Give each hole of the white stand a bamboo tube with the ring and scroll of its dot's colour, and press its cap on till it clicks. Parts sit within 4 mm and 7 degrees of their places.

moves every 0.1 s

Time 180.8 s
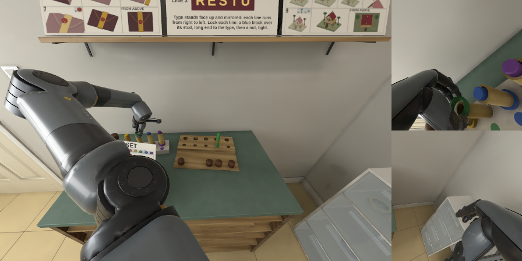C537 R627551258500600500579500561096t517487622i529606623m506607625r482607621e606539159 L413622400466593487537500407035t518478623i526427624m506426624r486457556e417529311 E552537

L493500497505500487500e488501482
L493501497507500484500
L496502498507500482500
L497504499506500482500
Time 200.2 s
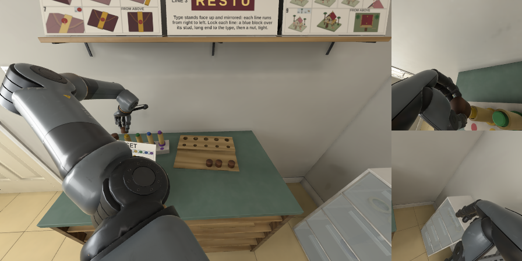C537 R627551258500600500579500561096t517487622i529606623m506607625r482607621e606539158 L396612399483597482574500433031t516475623i526428624m506428624r486458556e417526311 E552537

hold
L500500500
hold
L500502500
L501510499502499500500
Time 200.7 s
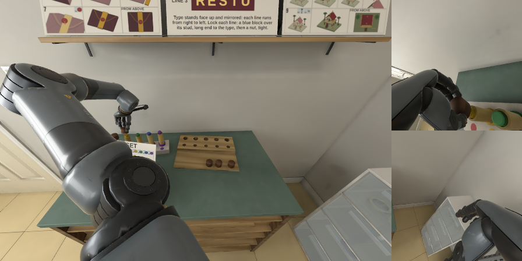C537 R627551258500600500579500561096t517487622i529606623m506607625r482607621e606539158 L396613399484597482574500433031t516475623i526428624m506428624r486458556e417526311 E552537

L502518499503499500500
L502516500
L501510500
L500505500
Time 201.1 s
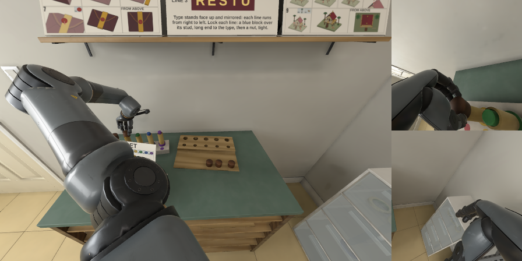C537 R627551258500600500579500561096t517487622i529606623m506607625r482607621e606539158 L397620399484597484575502433031t516475623i526428624m506428624r486458556e419527313 E552537

L499502499
L497501497
L496500495501500499500
L496500495506500495500e491498486
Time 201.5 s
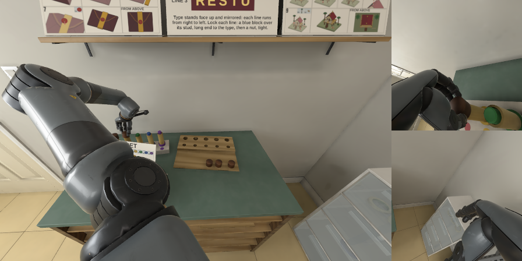C537 R627551258500600500579500561096t517487622i529606623m506607625r482607621e605539158 L396620398485598486575502433031t516475623i526428624m506428624r486458556e418527312 E552537

L496501495511500490500
L496501495512500488500
L497501496512500489500
L499502499508500494500
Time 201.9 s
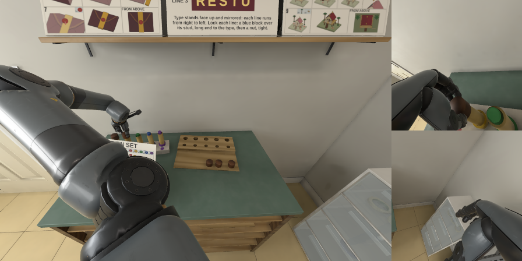C537 R627551258500600500579500561096t517487622i529606623m506607625r482607621e606539159 L395621397501600503575502434031t516475623i526428624m506428624r486458556e414526304 E552537

L500503501
hold
hold
hold
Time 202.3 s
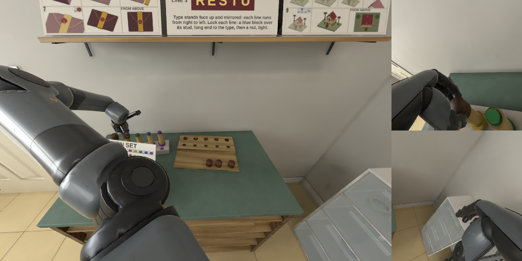C537 R627551258500600500579500561096t517487622i529606623m506607625r482607621e605539158 L395621397501600504575502434031t516475623i526428624m506428624r486458556e413526303 E552537

hold
hold
L501501500t503478494i499511498m500511497
L501502500t501492498i500504499m500504499
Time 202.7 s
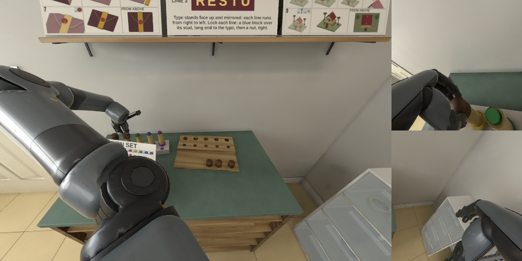C537 R627551258500600500579500561096t517487622i529606623m506607625r482607621e606539158 L395622397501600504575502434031t517475623i526428624m506428624r486458556e413526304 E552537

Lt500501500i500499500m500499500
Lt500501500i500499500m500499500
Lt500501500i500498500m500498500
Lt500502500i500498500m500498500
Lt500507500i501495500m500494500r500501502
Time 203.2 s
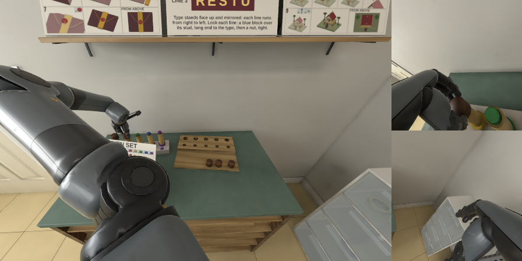C537 R627551258500600500579500561096t517487622i529606623m506607625r482607621e606539158 L395622397501600504575502434038t517479623i526425625m506425624r486458556e413526304 E552537

L500498500t500508500i501495500r500501505
L500487500t500505500i500497500m500497500r500501505
L502476499i500501500m500501500r500501506
L515473496i500501500r500501505
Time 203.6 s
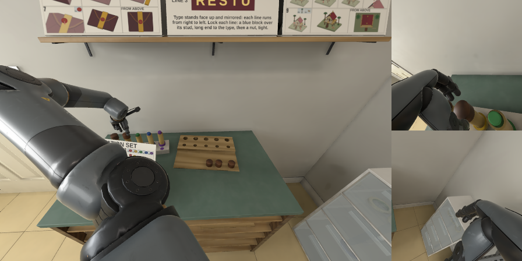C537 R627551258500600500579500561096t517487622i529606623m506607625r482607621e606539158 L396615397501600504575502434047t516485623i526422625m506421625r487459563e413524301 E552537

L531477492499501500500m500501500r500501504e498492485
L543491490499502500500r500500503e499495491
L550505489499502500500
L553511488499502500500
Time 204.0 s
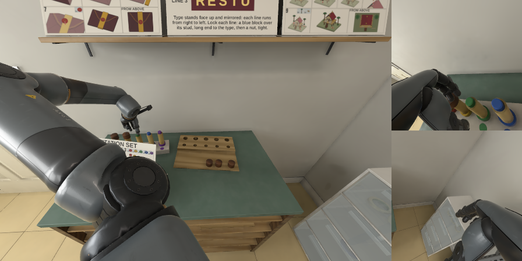C537 R627551258500600500579500561096t517487622i529606623m506607625r482607621e606539159 L416612392501600503573502432047t516485623i526422625m506422625r487460567e413521298 E552537

L553512487499502500500
L553512487500502500500
L553512487500502500500e504506514
L552512487499503500500
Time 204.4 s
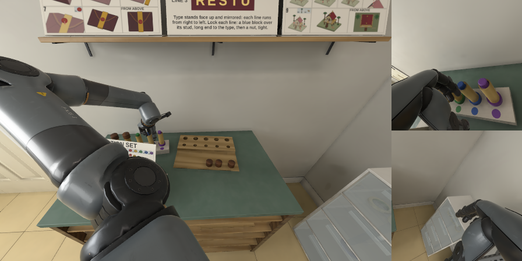C537 R627551258500600500579500561096t517487622i529606623m506607625r482607621e606539159 L439617386501600503571502430047t516485623i526422625m506422625r487460567e415521303 E552537

L552511488
L552512488499502500500
L553512487499502500500
L553511487499502500500
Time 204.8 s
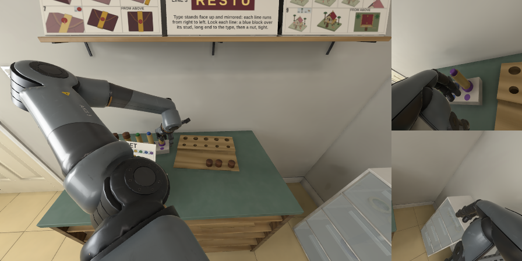C537 R627551258500600500579500561096t517487622i529606623m506607625r482607621e606539158 L462622381501600502569501427047t516485623i526422625m506422625r487460567e420525313 E552537

L552511487500503500500
L552512487500503500500
L553512487499502500500
L553511488499502500500
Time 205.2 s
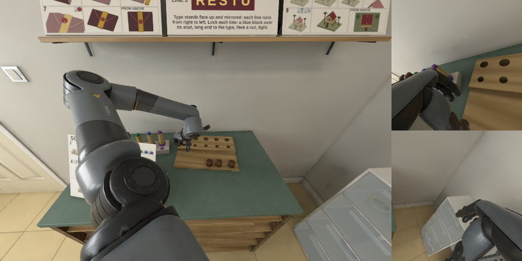C537 R627551258500600500579500561096t517487622i529606623m506607625r482607621e606539159 L486627375501600501566501425047t516485623i526422625m506422625r487460567e429532326 E552537

L552511488500502500500
L552511487500502500500e538520527
L552512487500503500500
L549512488
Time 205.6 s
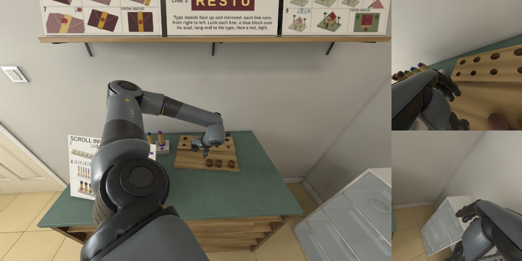C537 R627551258500600500579500561096t517487622i529606623m506607625r482607621e605539158 L509633369501600501563501423047t516485623i526422625m506422625r487460567e445541338 E552537

L544514489500502500500
L528516493
L511517497
L502511499
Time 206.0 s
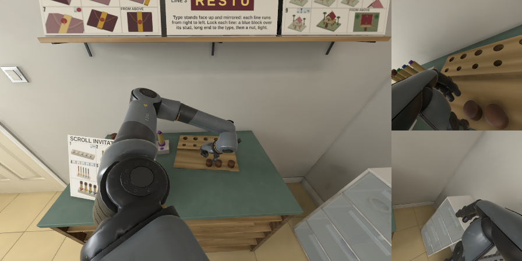C537 R627551258500600500579500561096t517487622i529606623m506607625r482607621e605539158 L519639367500600501563501422047t516485623i526422625m506422625r487460567e456549343 E552537

hold
L499500500
hold
L500501501
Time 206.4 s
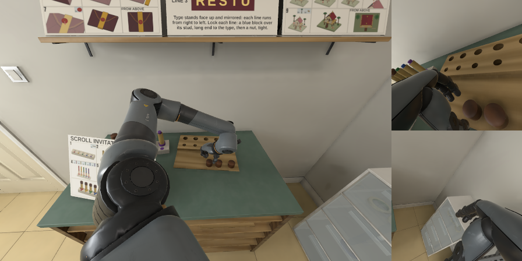C537 R627551258500600500579500561096t517487622i529606623m506607625r482607621e605539158 L519640367501600501562501422047t516485623i526422625m506422625r487460567e457549343 E552537

L501507504
L502513507
L502518507
L501520504
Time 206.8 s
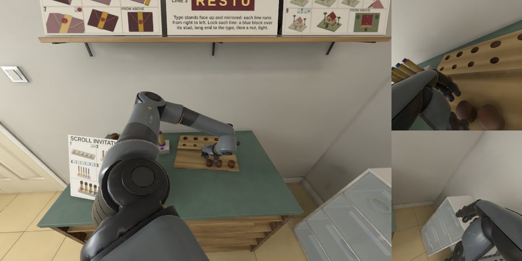C537 R627551258500600500579500561096t517487622i529606623m506607625r482607621e606539158 L520646369500600501562501422047t516485623i526422625m506422625r487460567e459552343 E552537

L500517502
L500512500t500497500i500502500m500503500
L500507500500500500500t500492500i499508500m500508500
L500504499t500495500i499506500m500505500
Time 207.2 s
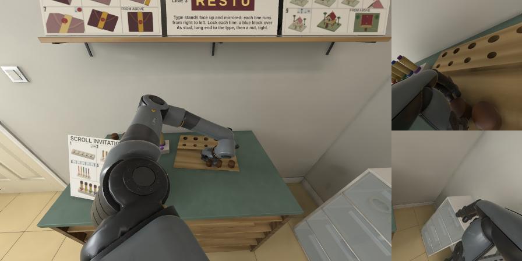C537 R627551258500600500579500561096t517487622i529606623m506607625r482607621e606539158 L520651370500600501562501422038t516481623i526426625m506427625r487460567e461555344 E552537

Lt501491499m500504499r500500499
Lt502480496i499508498m500508497r500500497
Lt503469490i499515496m500514495
Lt503469490i499516496m500515495r500500497
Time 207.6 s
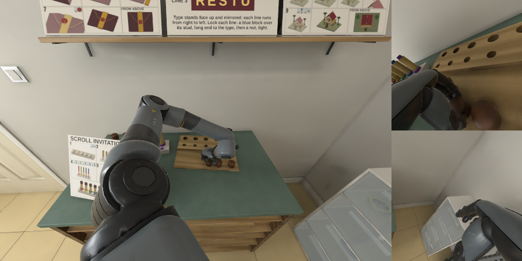C537 R627551258500600500579500561096t517487622i529606623m506607625r482607621e605539158 L520651369500600501562501422031t517475623i526428624m506428624r487459564e461555344 E552537

Lt503469489i499518495m500517494r500500497
Lr500500497
L500498500r500500497
L499487501t504469489r500500497
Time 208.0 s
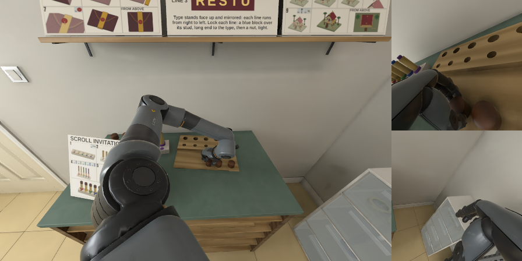C537 R627551258500600500579500561096t517487622i529606623m506607625r482607621e605539158 L520650369500600501562501422030t516476623i526429624m506429624r487459560e461555344 E552537

L497475501
L487465504499499501500t504470490i499517496m500516495r500499497
L476461507
L464468510498499502500t504471490i499516496m500515495
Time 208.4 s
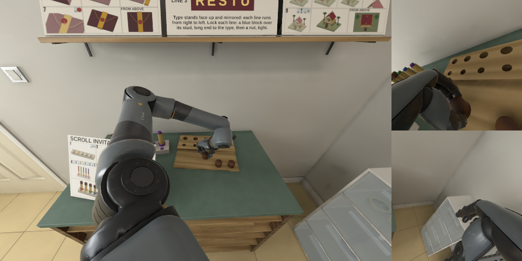C537 R627551258500600500579500561096t517487622i529606623m506607625r482607621e605539158 L512635372499600500563501422030t516476623i526429624m506429624r487459557e452547342 E552537

L455477513497498502500t503472491i499515496r500499499
L451483515497497503500t503474491i499514496m500514495
L450486516497497503500t503475492
L450487516497498503500i499513497m500513496r500499500
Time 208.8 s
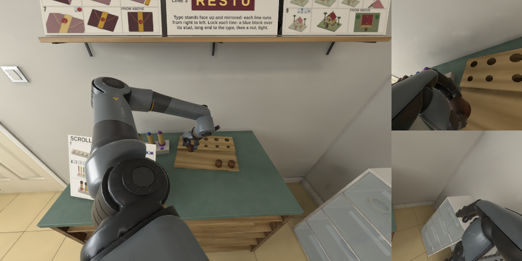C537 R627551258500600500579500561096t517487622i529606623m506607625r482607621e606539158 L490628378495600496566500425031t516476623i526429624m506429624r486458557e438538334 E552537

L450486515498498503500
L450486515498497503500
L450486515497497503500
L450486515497498502500
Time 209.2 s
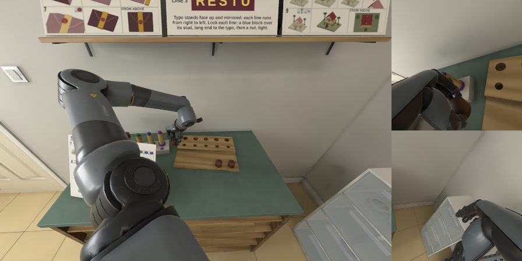C537 R627551258500600500579500561096t517487622i529606623m506607625r482607621e606539158 L468622385491599491569500427031t516476623i526429625m506429624r486457557e428531325 E552537

L450486516498498502500e483491480
L450486515498498503500
L450486515498498503500
L449486515498497503500t503476493
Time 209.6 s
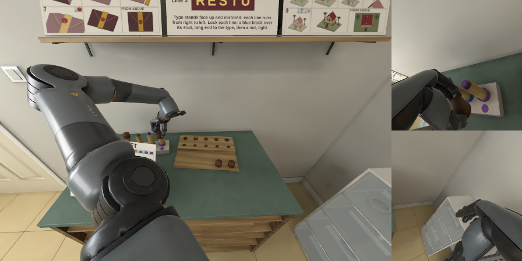C537 R627551258500600500579500561096t517487622i529606623m506607625r482607621e606539158 L446616392488599488571500429031t516476623i526429625m506429624r486457557e422527317 E552537

L450486515498497503500
L450487516498498503500
L450487516498498502500
L453488514498498502500
